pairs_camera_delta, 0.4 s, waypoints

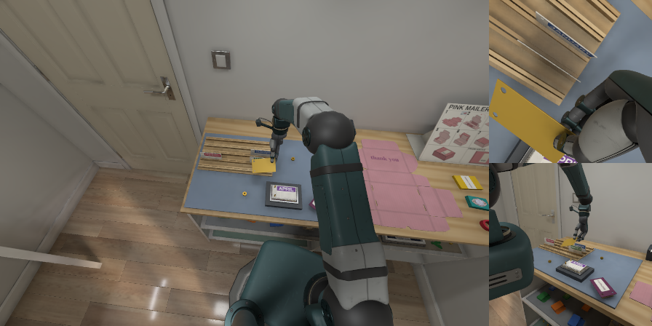R 126 -13 866, -15 98 11, 25 -7 97, 0, tips 16 41 123, 21 53 125, 4 51 125. Base. Head 26 57. Camera 875, 0 -54 -84

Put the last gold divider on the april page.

position x=+92 y=+81 z=-35 rotation rx=-23.1 ry=+5.7 rz=+8.8 thumb thumb_x=+0 thumb_y=+15 thumb_z=-6 index index_x=-1 index_y=-10 index_z=-4 middle middle_x=+1 middle_y=-7 middle_z=-4 | base forward=+0 left=+0 turn_left=+0.0 | head pan=-0.1 tilt=+0.0
